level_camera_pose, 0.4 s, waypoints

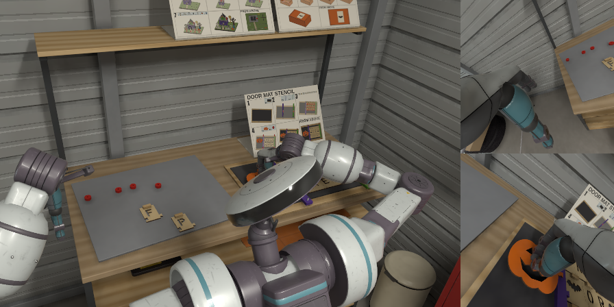R 197 957 1383, -3 100 8, -42 -9 90, 0, tips 23 47 153, 31 60 152, 6 74 156. L -430 718 795, -1 100 0, 66 0 -75, 119, tips 21 14 152, 30 -130 154, 6 -130 154. Base. Camera 1021, 3 53 85, 100 -6 0
R549739596497600508458491590000t500500500i500500500m500500500 L392679449499600500566500425119t500500500i500500500m500500500 B500500500

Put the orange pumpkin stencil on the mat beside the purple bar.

R549740596498600509457491590000t499522491i499491496m501486493 L392680449
